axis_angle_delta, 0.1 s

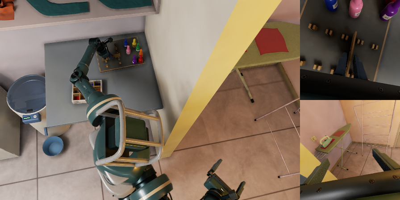R 353 -315 485, 91 24 -33, 24 -97 -5, 110. L 304 717 40, 43 -8 -90, -19 -98 0, 17. Base. Camera -42 -220 1433, 27 33 -91, 85 -52 6

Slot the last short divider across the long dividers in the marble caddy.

right position: 0.0 0.0 0.0
left gripper: 0.0
base: 0.0 0.0 0.0
